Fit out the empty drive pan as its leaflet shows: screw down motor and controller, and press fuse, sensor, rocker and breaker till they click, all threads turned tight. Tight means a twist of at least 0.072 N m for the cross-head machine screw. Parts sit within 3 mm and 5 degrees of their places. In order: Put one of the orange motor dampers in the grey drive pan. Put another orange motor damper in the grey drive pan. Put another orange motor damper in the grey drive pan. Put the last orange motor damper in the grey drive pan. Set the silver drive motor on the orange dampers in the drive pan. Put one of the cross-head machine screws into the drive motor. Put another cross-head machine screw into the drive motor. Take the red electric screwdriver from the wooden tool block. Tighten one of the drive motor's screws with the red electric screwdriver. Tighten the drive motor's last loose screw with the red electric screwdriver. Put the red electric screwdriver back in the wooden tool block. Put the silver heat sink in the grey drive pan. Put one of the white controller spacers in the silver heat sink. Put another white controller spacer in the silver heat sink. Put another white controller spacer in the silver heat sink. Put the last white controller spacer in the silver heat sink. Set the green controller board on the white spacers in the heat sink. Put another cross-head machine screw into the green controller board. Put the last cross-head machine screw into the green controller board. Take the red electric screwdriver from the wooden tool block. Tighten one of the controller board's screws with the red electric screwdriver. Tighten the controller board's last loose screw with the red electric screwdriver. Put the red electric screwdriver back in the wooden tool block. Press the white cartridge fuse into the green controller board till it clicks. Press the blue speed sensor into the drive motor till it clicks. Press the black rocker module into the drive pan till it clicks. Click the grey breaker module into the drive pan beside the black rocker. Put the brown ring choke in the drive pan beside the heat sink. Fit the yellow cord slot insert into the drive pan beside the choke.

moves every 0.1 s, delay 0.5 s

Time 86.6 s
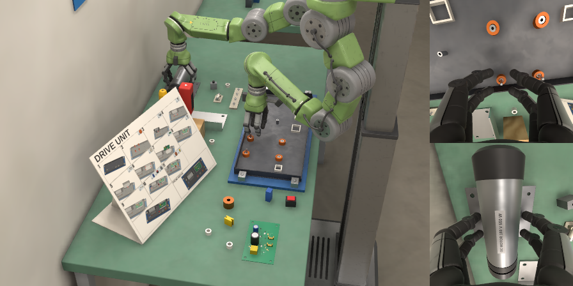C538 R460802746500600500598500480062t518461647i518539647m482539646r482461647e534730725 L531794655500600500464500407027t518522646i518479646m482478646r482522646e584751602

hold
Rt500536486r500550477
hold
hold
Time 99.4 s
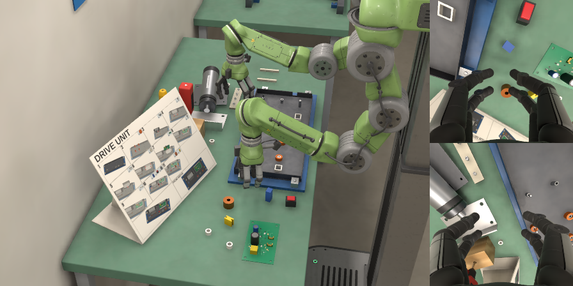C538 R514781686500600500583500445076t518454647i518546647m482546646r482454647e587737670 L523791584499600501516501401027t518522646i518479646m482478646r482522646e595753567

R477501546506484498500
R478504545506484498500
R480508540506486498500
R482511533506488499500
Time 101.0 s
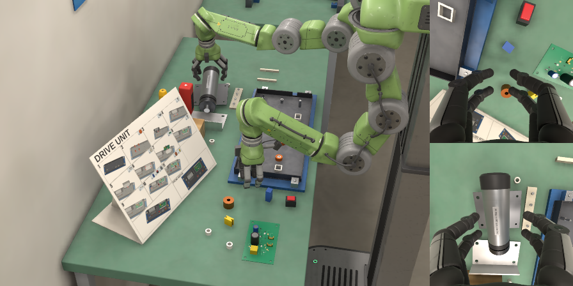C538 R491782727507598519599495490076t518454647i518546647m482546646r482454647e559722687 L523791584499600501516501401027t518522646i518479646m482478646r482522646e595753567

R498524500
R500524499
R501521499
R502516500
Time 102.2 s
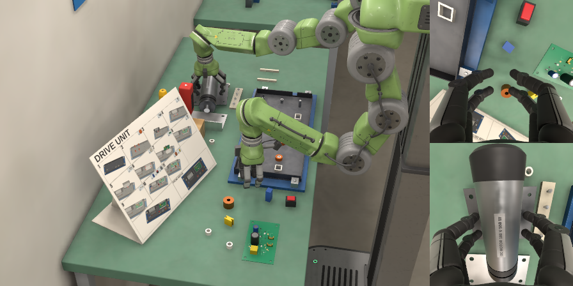C538 R490799728508598518599494490076t518454647i518546647m482546646r482454647e556724688 L523791584499600501516501401027t518522646i518479646m482478646r482522646e595753567

Rt500504499i500494499m500494499r500506499
Rt500517496i500475494m500474494r500525494
Rt500531489i500457483m500456483r500543483
Rt500538485i500449476m500448476r500551476
hold
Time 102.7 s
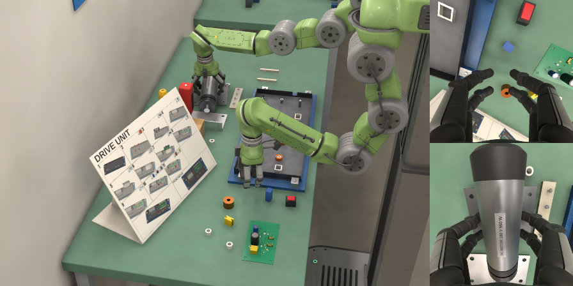C538 R490799728508598518599494490058t518463647i518537647m482537647r482463647e556724688 L523791584499600501516501401027t518522646i518479646m482478646r482522646e595753567

hold
R501497499500500500500
hold
hold
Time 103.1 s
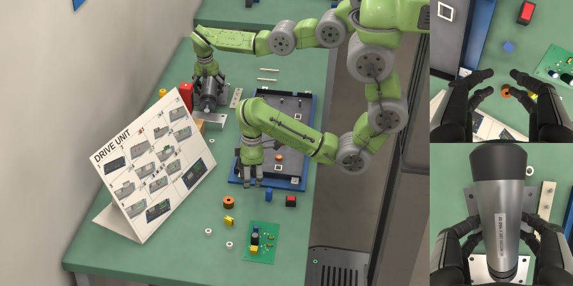C538 R490800728508598518599494490053t518465646i518535646m482535646r482466646e556724688 L523791584499600501516501401027t518522646i518479646m482478646r482522646e595753567

hold
hold
R501496499
R501495499
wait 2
R502488499
R502480499499500501500
R500471500498500502500
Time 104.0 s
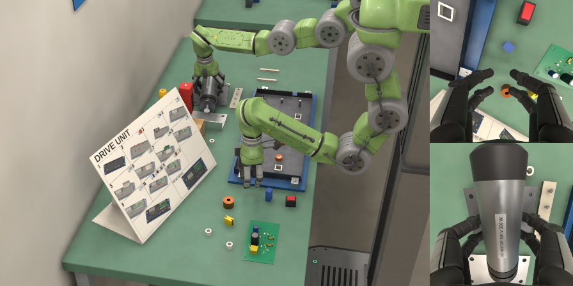C538 R490800728508598518599493490053t518466646i518535646m482535646r482466646e556724688 L523791584499600501516501401027t518522646i518479646m482478646r482522646e595753567

R499465501497500503500
R499457500495500504500
R501462499494500504500
R500468500494500504500
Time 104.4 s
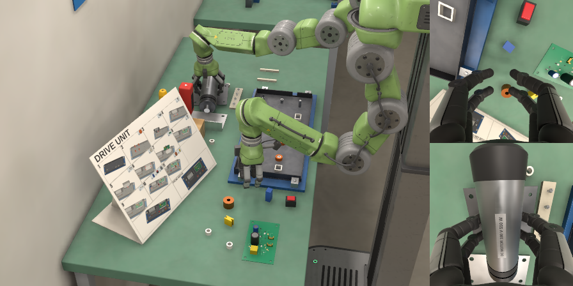C538 R490799728509598517599493491053t518465646i518535646m482535646r482465646e557725688 L523791584499600501516501401027t518522646i518479646m482478646r482522646e595753567

R501476500493500503500
R500478501494500503500
R501480500496500502500
hold
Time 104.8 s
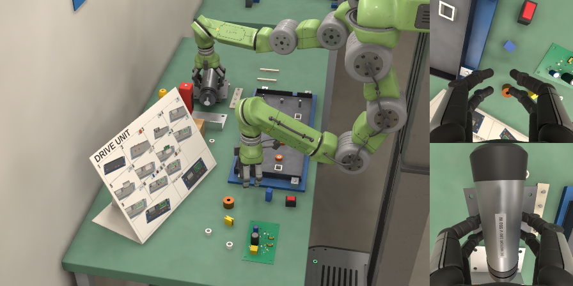C538 R490788729504599509600497491054t518465646i518535646m482535646r482466646e559723690 L523791584499600501516501401027t518522646i518479646m482478646r482522646e595753567

R501487498500500501500
R502490498
hold
hold
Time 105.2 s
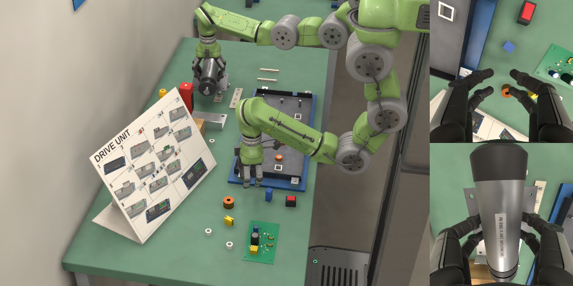C538 R490784729501600501600499491054t518465646i518535646m482535646r482466646e559721693 L523791584499600501516501401027t518522646i518479646m482478646r482522646e595753567

hold
hold
R502489497
hold
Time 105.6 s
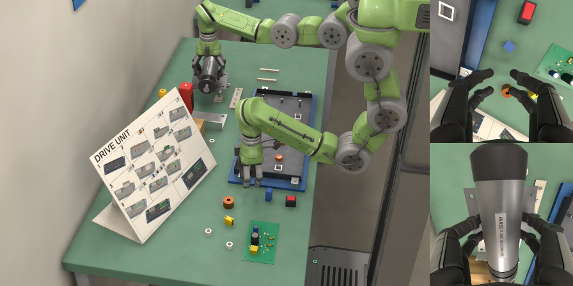C538 R490783729500600499600500491054t518466646i518535646m482535646r482466646e560721693 L523791584499600501516501401027t518522646i518479646m482478646r482522646e595753567

hold
R502490497
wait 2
R506486492
R511482485
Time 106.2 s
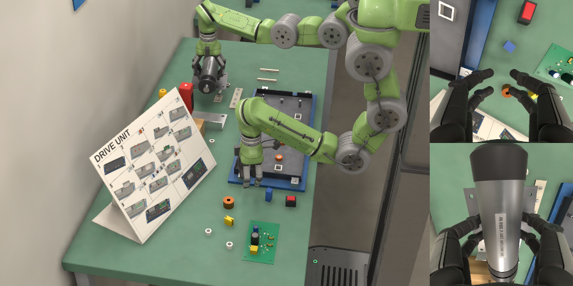C538 R490783729500600500600500491054t518466646i518535646m482535646r482466646e560721693 L523791584499600501516501401027t518522646i518479646m482478646r482522646e595753567

R517479475500501500500
R521477467
R524479463501501500500
R525480462501502500500
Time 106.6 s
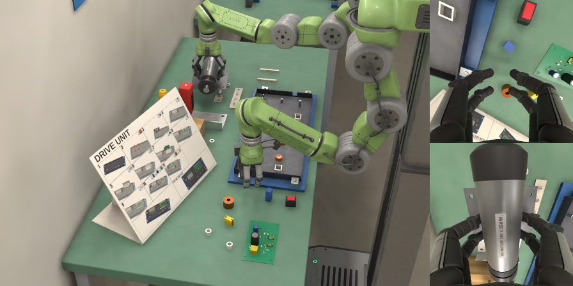C538 R490782728500600500600500491054t518465646i518535646m482535646r482466646e560721692 L522791584499600501516501401027t518522646i518479646m482478646r482522646e595753567

R525483461
R524486462499501499500
R524490463499502499500
R524491462
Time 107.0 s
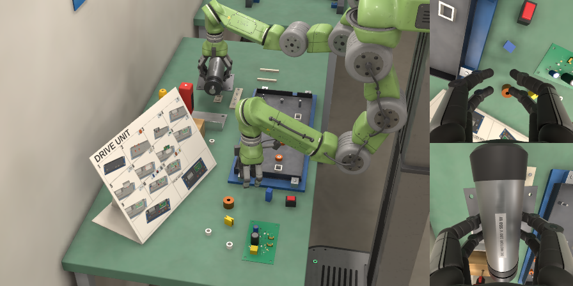C538 R498777716499600500599501490054t518466646i518535646m482535646r482466646e570727684 L523791584499600501516501401027t518522646i518479646m482478646r482522646e595753567

R525491461500501499500
R525492461
R525493461500501499500
R525493461500502499500
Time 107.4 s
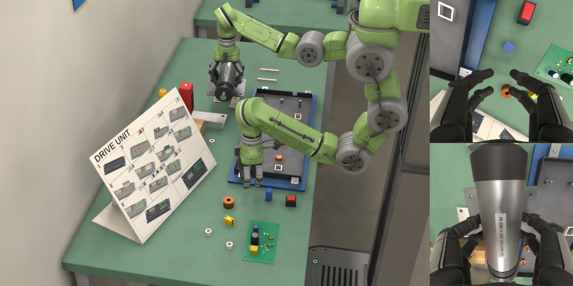C538 R509775700499600500599501487054t518466646i518535646m482535646r482466646e581731676 L523791584499600501516501401027t518522646i518479646m482478646r482522646e595753567

R525494462
R525495462499501500500
R525496463500501500500
R525496463500502499500e523502494
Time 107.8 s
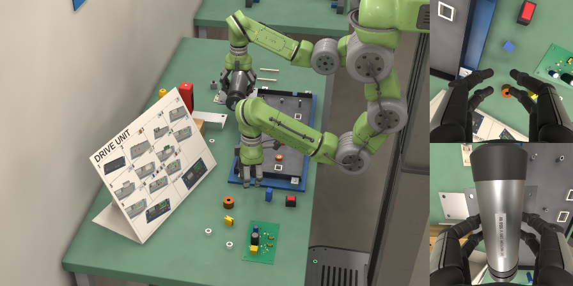C538 R519775684499600500599501486053t518466646i518535646m482535646r482466646e593734669 L523791584499600501516501401027t518522646i518479646m482478646r482522646e595753567

R525497462e522501496
R525498463e521500498
R525499463500501500500e519501500
R524500464e517502501
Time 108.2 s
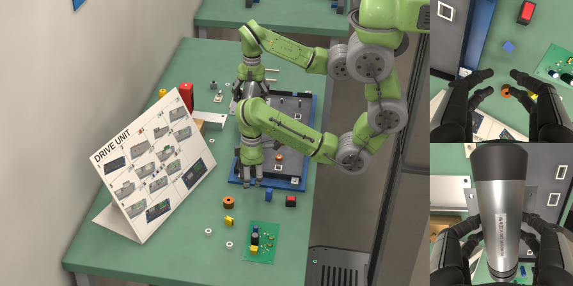C538 R529776668499600500599501484054t518466646i518535646m482535646r482466646e604737664 L523791584499600501516501401027t518522646i518479646m482478646r482522646e595753567

R523502466499501499500e513503502
R520503470499502499500e510504503 Le500496500
R516502478e507502502
R510499487e504500502
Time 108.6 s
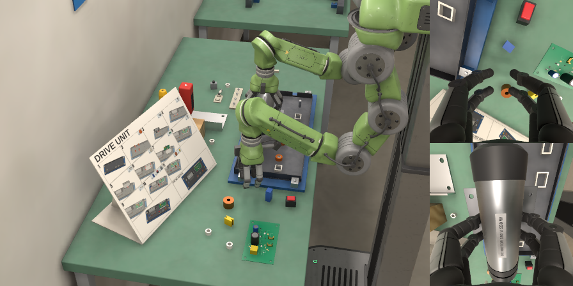C538 R539778652499600501598501481054t518466646i518535646m482535646r482466646e613739663 L523791584499600501516501401027t518522646i518479646m482478646r482522646e595753567

R505497494e501499501
Re500498500
R501492500
hold
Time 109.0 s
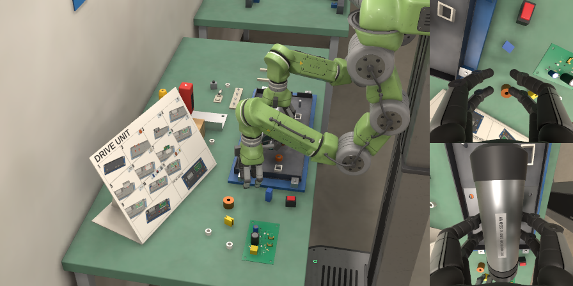C538 R547782640499600500598501479054t518466646i518535646m482535646r482466646e618742664 L523791584499600501516501401027t518522646i518479646m482478646r482522646e595753567

hold
hold
hold
hold
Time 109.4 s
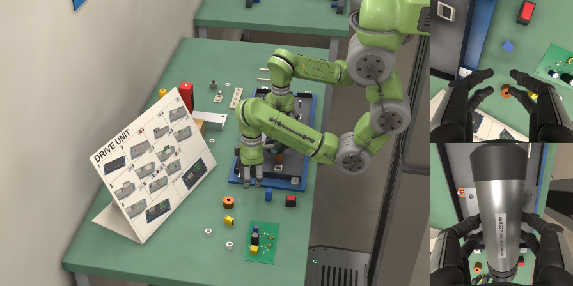C538 R548784638500600500598500479054t518466646i518535646m482535646r482466646e618742664 L523791584499600501516501401027t518522646i518479646m482478646r482522646e595753567

hold
hold
hold
R501493500
R501494501
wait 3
R502492499
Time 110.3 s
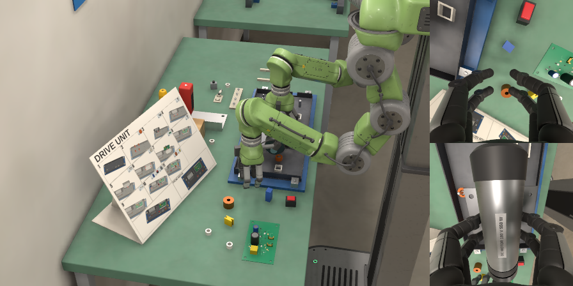C538 R548784638500600500598500479054t518466646i518535646m482535646r482466646e618742664 L523791584499600501516501401027t518522646i518479646m482478646r482522646e595753567

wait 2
R494494501
R486497503
R480500505
R478502505
R484501503
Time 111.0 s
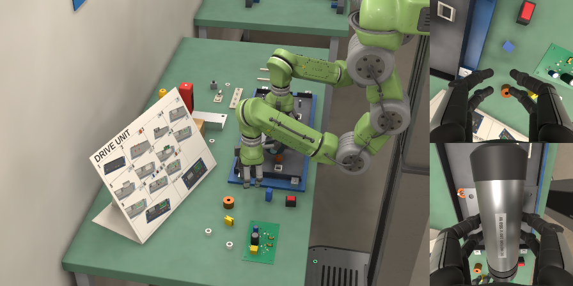C538 R548784639500600500598500479054t518466646i518535646m482535646r482466646e618742665 L523791584499600501516501401027t518522646i518479646m482478646r482522646e595753567

R493500501
hold
hold
R503491499
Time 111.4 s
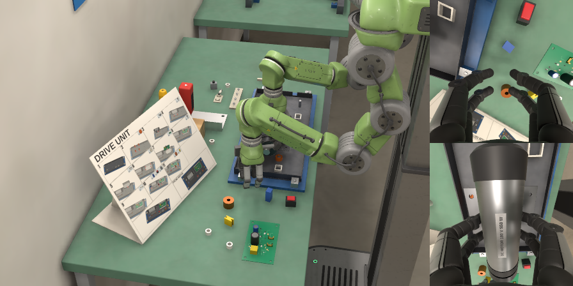C538 R540788641500600500598500479054t518466646i518535646m482535646r482466646e612744662 L523791584499600501516501401027t518522646i518479646m482478646r482522646e595753567

hold
hold
R500494500
R501496500
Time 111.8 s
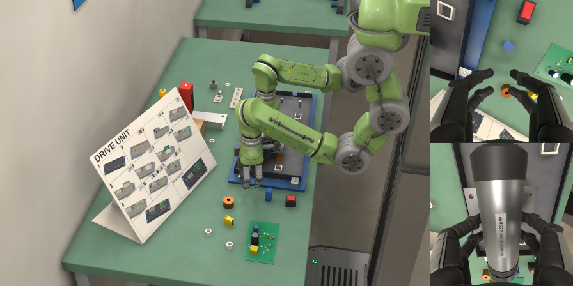C538 R538790641500600500598500479054t518466646i518535646m482535646r482466646e610745662 L523791584499600501516501401027t518522646i518479646m482478646r482522646e595753567

R502497499
R502497499
R502496500
R502497500
